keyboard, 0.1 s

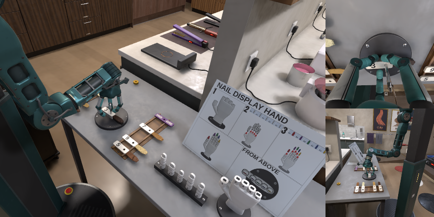R -185 665 734, -2 100 -4, 30 -3 -95, 28, tips 0 -12 154, 11 6 152, -36 21 153. Base. Camera 701, 5 66 75, 100 -8 0

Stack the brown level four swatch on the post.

> x1
